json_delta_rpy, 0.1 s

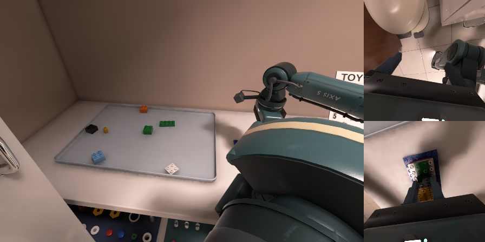R 160 -538 843, -1 0 -100, 50 -86 0, 30. L 133 283 528, 0 13 -99, 13 -98 -13, 110. Base. Head -50 36. Camera 86 -67 1207, 52 -62 -58, -77 -64 0

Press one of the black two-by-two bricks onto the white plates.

{"right": {"position": {"x": 0.0, "y": 0.0, "z": 8.0}, "grip": 0.36}}
